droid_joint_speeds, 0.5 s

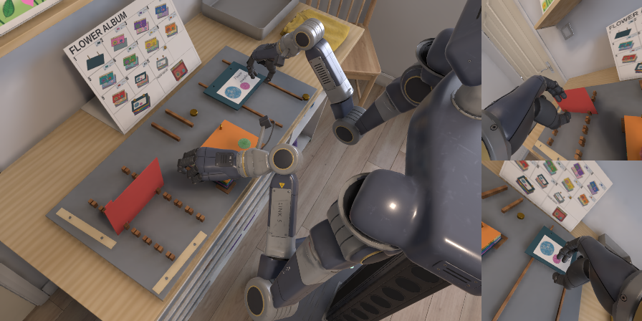R joints 19 27 -9 104 9 -94 -5, 520 -262 129, 0 0 -100, 100 -1 0, 30, tips 15 24 124, 23 69 125, 7 69 125, -10 40 66, -22 39 59. L joints 46 26 -88 127 -38 -99 66, 460 178 194, 50 14 -85, -71 -50 -50, 30, tips 15 -24 124, 23 -69 125, 7 -70 125, -10 -40 66, -21 -39 60. Torso joints 601. Base. Camera 161 547 941, 24 -51 -83, -85 -53 7

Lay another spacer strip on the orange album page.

[0.00, 0.00, 0.00, 0.00, 0.00, 0.00, 0.00, 0.69, 0.000, 0.000, 0.000, 0.000, 0.000, 0.000, 0.000, 0.000, 0.000, 0.000, 0.000, 0.000, 0.000, 0.000, 0.000, -0.45, 0.43, 0.93, -0.53, 0.53, -0.33, 0.16, 0.69, 0.000, 0.000, 0.000, 0.000, 0.000, 0.000, 0.000, 0.000, 0.000, 0.000, 0.000, 0.000, 0.000, 0.000, 0.000, 0.000, 0.000, 0.000, 0.000]
